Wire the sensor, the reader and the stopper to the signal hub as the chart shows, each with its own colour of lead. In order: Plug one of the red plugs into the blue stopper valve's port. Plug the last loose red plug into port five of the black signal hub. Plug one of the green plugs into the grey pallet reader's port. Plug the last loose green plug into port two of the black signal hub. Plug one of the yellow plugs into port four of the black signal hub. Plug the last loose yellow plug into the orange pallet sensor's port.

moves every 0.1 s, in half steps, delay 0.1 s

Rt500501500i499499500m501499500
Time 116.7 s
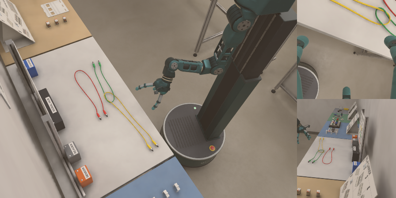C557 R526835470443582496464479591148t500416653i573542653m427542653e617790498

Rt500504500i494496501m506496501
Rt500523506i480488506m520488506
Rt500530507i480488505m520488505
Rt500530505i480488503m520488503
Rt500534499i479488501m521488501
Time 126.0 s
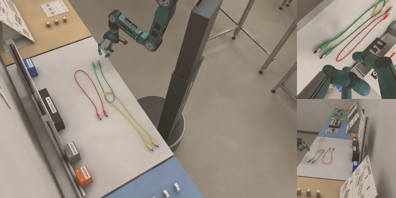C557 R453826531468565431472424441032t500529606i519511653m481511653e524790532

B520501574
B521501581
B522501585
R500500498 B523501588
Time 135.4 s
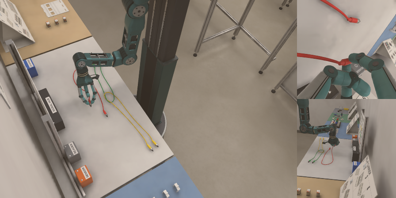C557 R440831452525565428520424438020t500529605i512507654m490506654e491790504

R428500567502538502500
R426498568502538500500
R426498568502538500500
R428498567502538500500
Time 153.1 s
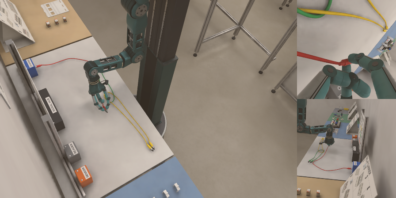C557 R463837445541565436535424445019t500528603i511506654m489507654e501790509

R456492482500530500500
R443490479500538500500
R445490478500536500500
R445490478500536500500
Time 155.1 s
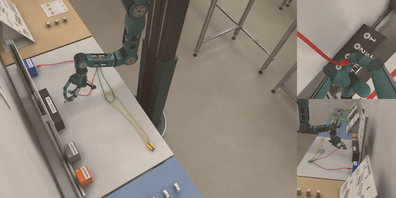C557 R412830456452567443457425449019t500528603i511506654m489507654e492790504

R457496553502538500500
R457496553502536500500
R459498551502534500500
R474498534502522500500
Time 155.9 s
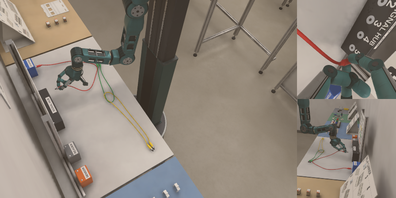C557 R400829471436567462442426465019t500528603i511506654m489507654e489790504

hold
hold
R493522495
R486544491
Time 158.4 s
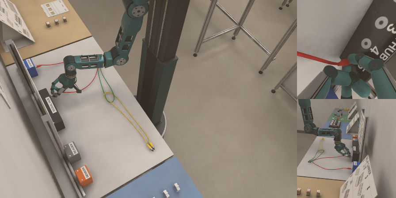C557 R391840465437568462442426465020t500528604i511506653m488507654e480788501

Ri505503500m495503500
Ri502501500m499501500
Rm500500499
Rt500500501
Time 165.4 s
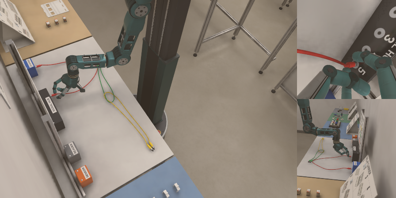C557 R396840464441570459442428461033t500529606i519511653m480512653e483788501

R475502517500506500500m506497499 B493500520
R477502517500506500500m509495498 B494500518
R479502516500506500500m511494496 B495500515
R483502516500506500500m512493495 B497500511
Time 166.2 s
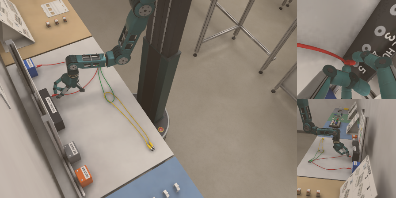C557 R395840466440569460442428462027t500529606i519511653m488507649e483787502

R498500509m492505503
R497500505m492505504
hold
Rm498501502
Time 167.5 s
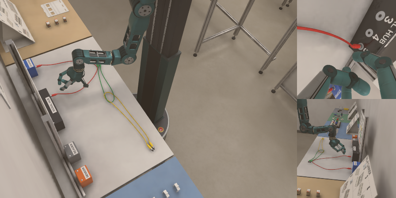C557 R402833475433569473436428473032t500529606i519511653m481511653e492789505

R534502540500538502500
R534502540500538500500
R534502540500538500500
R532502541500538502500
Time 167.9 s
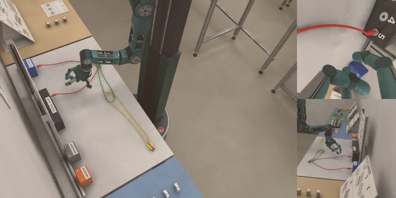C557 R410833485428569495431427494032t500529606i519511653m481511653e503790508

R532502541500538502500
R532502539500538502500
R532502539500538502500
R532502541500540502500
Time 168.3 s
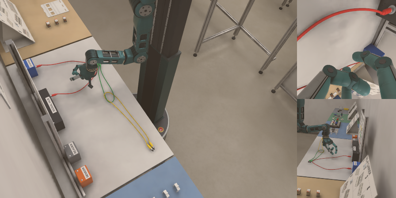C557 R417833494428568515433427512032t500529606i519511653m481511653e509790510

R532502541500538500500
R532502541500538500500
R532500541500538502500
R532502541502538502500
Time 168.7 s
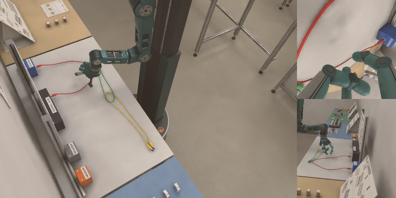C557 R423834502433568532438426528032t500529606i519511653m481511653e512790511

R532502541502538502500
R532502541500538500500
R532500541500538500500
R530500541500538502500
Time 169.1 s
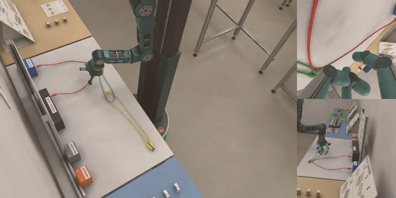C557 R430834511444567549449425543032t500529606i519511653m481511653e516790512

R530502541500540502500
R530502541500540502500
R530502541502538500500
R530504541502538500500
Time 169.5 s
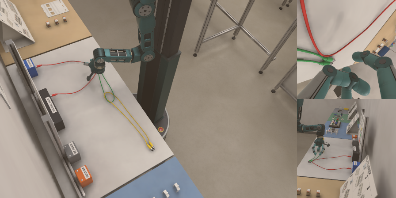C557 R438834521461566564466425557032t500529606i519511653m481511653e518789512

R528510539500536502500
R522530528500526502500
R511544516500514500500
R505534505
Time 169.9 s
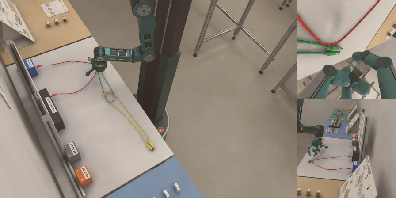C557 R444838528476566572479425562032t500529606i519511653m481511653e519789511

hold
R500502498
hold
hold
hold
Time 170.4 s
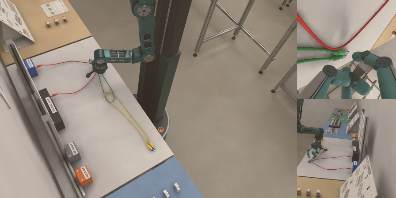C557 R444841529477566572480425563032t500529606i519511653m481511653e519789511

R516506509500494500500
R530514517500490500500
R532520518500490500500
R523520512500494500500
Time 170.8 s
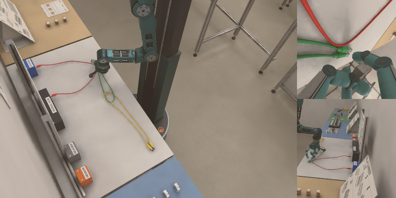C557 R448843531474566571477425562032t500529606i519511653m481511653e523788511

R511522506500496500500
R502522502
R496516499
R491510498
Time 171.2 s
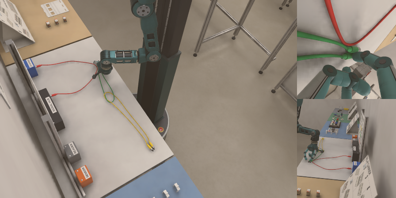C557 R450848532472566570476425561031t500529606i518511653m481511653e526787511

R489508494500500500500i501501500
R486508493i503502501
R487506496i504502502
Ri505503502
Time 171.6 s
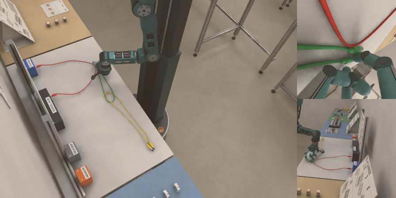C557 R448848531472565571477424561031t500529606i518511652m481511653e524788511

R498500498i503502501
Ri501500500
Ri498499499
Ri497498499
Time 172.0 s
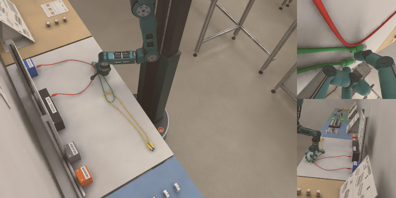C557 R447849531472565570476424561034t500529606i522513653m481511653e524788511

hold
hold
R498500498500502500500
R497500494500504500500
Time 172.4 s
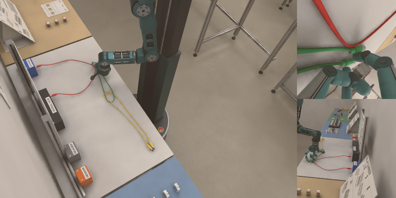C557 R447849531472565570476424561032t500529606i519511653m481511653e524788511

R497500494500504500500
hold
hold
hold
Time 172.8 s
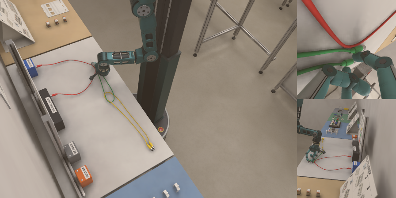C557 R447849530474565571477424561032t500529606i519511653m481511653e522788511

hold
hold
hold
R500502500
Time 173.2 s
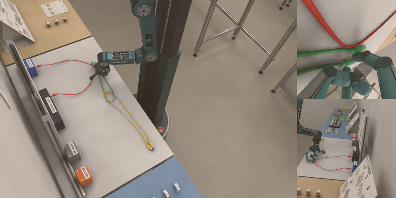C557 R447849530474565571477424562032t500529606i519511653m481511653e522788511

hold
hold
hold
hold
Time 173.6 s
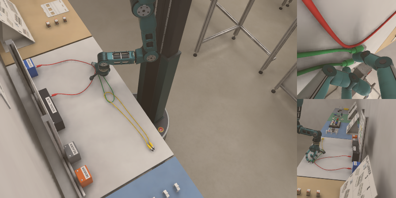C557 R447849530474565571478424561032t500529606i519511652m481511653e522788511

hold
Ri501501500m505497500
Ri494497501m506497501
hold
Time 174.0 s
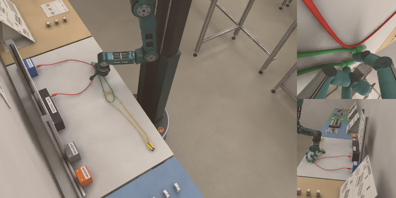C557 R447849530474565571477424561031t500529606i519511652m483510653e522788511

Rm506496499
Rm507496498
Rm507496498
Ri498499500m507496499
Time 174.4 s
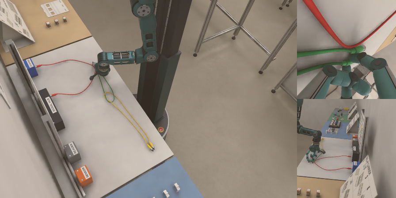C557 R447849530474565571477424561023t500529606i514508654m487507653e522788511

R498502500i497498500m507496499
Rm508495498
Rm510494495
Rm511494494
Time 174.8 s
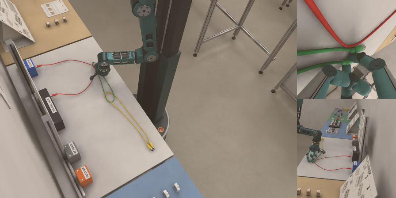C557 R447848530474565571477424561022t500529606i513508655m489507655e522788511

Rm510494494
hold
Rt500500499
hold
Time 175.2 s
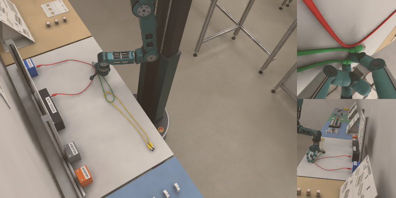C557 R447848530474565571477424561021t500529606i514508655m490506654e522788511

R498496498t500500501m509495495
R498484500t500500501
R498452500m507496495
R500428500t500500498m506497496
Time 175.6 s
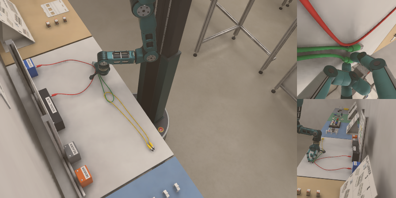C557 R447846530474565571477424561021t500529607i515509655m492505653e522788511

R502444500t500500497m504497496
Rm499501500
Rm496503503
R498500500t500500501m495503503
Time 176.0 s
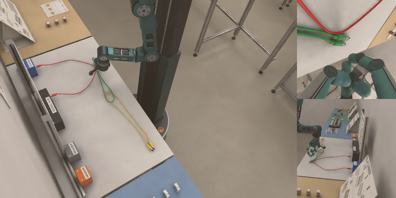C557 R447837530474566571477425562016t500529604i511506654m495503650e523788511

Rt500500502
Rt500500502m498501501
Ri505503500m494503500
Rt500499498i506503500
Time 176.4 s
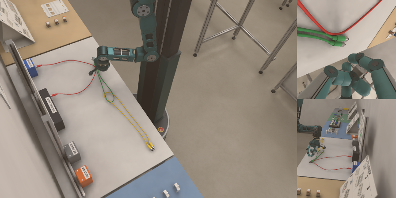C557 R447837530474566571477424561018t500529606i511506654m491505652e523788511

Rm494503500
Rt500499498i505503499m493504501
Rt500500499
hold
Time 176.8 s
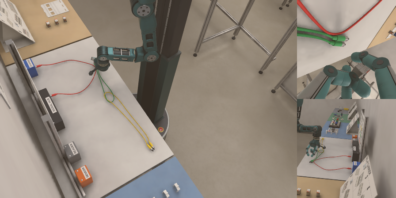C557 R447837530474565571477424561029t500528603i518510653m483510652e523788511

hold
Rt500500501
hold
Rt500500502
Rt500501503
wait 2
R500520500500504500500
R498540500502508500500
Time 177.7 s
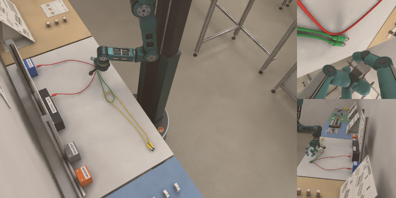C557 R447837530474565571477424561032t500530607i519511653m482511653e523788511

R498544500502508500500
R498536500500506500500
R498528500
R500522500
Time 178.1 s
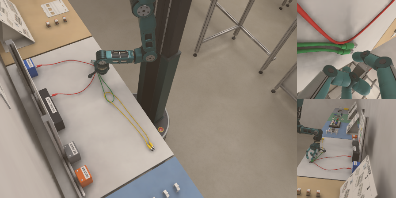C557 R447846531478565573481424562032t500530607i519511653m482511653e520789511

R498516498
R491510498
R485508495
R482508493
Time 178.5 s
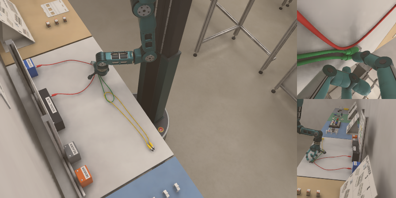C557 R446848531478564573482424562031t500530607i518510652m482511653e520789511

R485506495i502501502
Ri503501502
hold
Ri501501500
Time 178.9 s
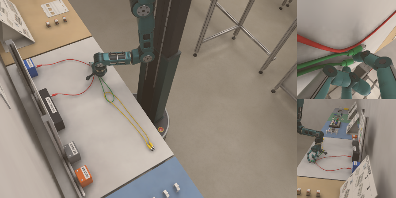C557 R443849530478565573481424562033t500530607i520511653m482511653e518789511

Ri499500499
hold
Ri499499499
hold
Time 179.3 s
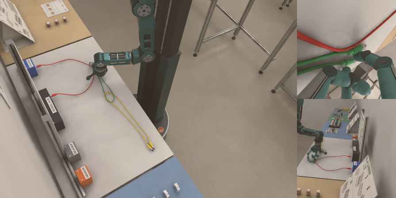C557 R444849530478565573481424562033t500530607i520511653m482511653e517789511

Ri499499499
hold
hold
R500500500500502500500
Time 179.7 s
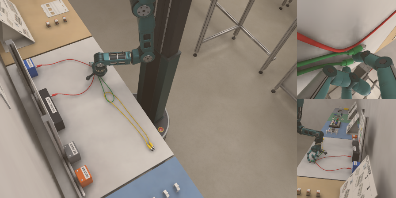C557 R444849530478565573481424562032t500530607i519511652m482511653e517789511

R498502498500504500500
hold
Ri500500501
Ri501500501
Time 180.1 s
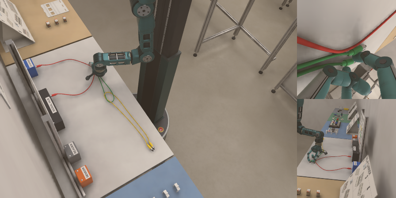C557 R444849530479565573482424562031t500530607i518511652m482511653e517789510

hold
R500500500m506497501
Ri494497501
hold
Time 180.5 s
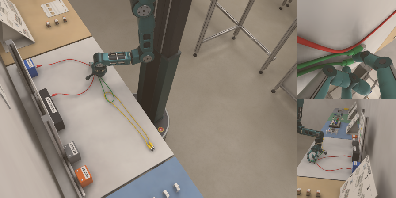C557 R444849530479565573482424563030t500530607i518511653m483510654e517789510

Rm506496499
Rm509495498
Rm509495497
Ri497499500m510494496
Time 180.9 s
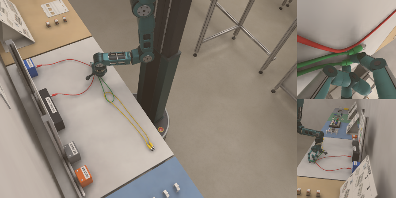C557 R444849530479565573482424562023t500530607i514508654m487507655e517789510

Ri497498500m512493494
Rm512493494
Rm512493493
hold
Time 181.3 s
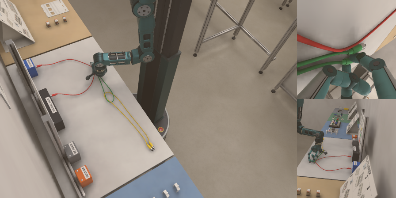C557 R444848530479565573482424562022t500530607i514508655m490506654e517789511

hold
Rt500500499
hold
hold
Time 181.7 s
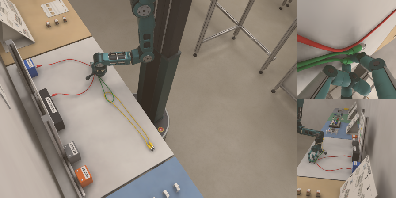C557 R444848530479565573482424562022t500530606i514508655m490506653e517789511

R498498498
R498492498t500499498
R498486500m509495494
R500486502m505497496
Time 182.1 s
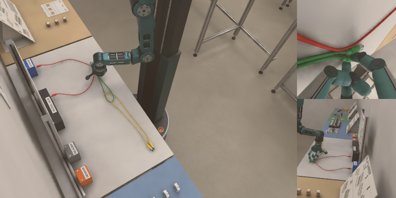C557 R443847529479565573482424562018t500529605i515509656m495503651e517789511

Rm499501500
Ri498499499m493504504
R500500500t500500501
Rt500501502m495503503
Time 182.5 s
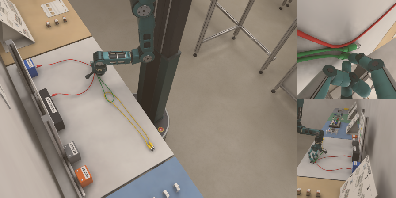C557 R444846530479565573482424563015t500529604i511506654m495503650e517789511

Rt500501501
Rt500500498
Rt500499498
Rt500499498i506503500m494503500
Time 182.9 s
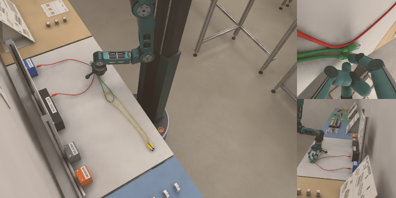C557 R444846530479565573482424563018t500529604i511506654m492505652e517789510

hold
Rm494503500
Ri505503499m493504500
Rt500500501m495503501
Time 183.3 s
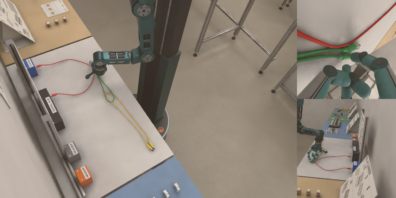C557 R444846530479565573482424563026t500529603i516509654m485508652e517789511

Rt500500502
Rt500501502
Rt500501502
Rt500501502
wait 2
R502506498500502500500
R504512497500504500500
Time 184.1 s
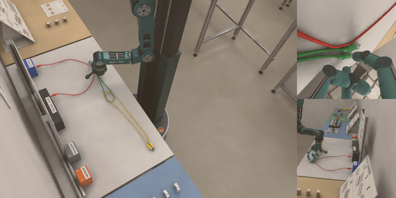C557 R444846530479565573482424563032t500530607i519511653m482510653e517789511

R506514499
R511512502
R517506505
R519502504
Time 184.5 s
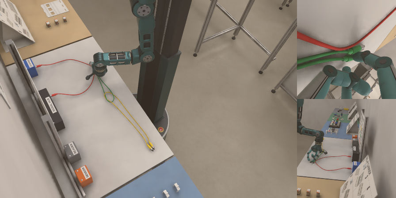C557 R445848529480565573483424563032t500530607i519511653m482510653e517789511

Ri498499499
R500500500i497498499
Ri496498499
hold
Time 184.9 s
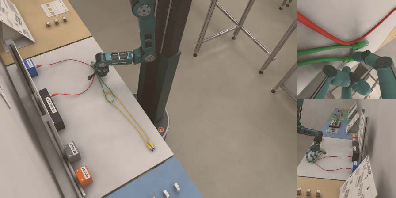C557 R447849530480565573483424563032t500530607i519511652m482510653e520789511

Ri500500499
Ri502501500
R500500500
R496500499500502500500
